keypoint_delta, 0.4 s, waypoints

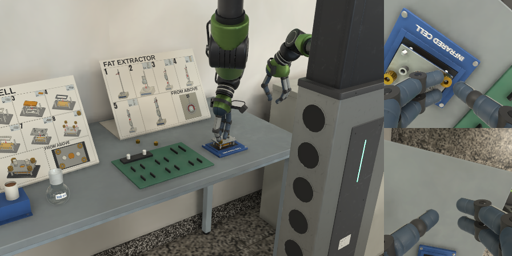R 328 539 1530, 0 100 0, 80 0 -59, 20, tips 0 -19 146, 12 18 146, -12 18 146. L 115 619 1348, -1 100 1, -44 1 -90, 11, tips 0 15 145, 12 -13 146, -12 -13 146. Base. Camera 681, 1 40 92, 100 -2 0

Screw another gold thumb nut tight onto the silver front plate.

R500500500496500503503500497t500500500i500501500m500500500 L502500501537499496469499499t500500500i500500500m500501500 B500500500
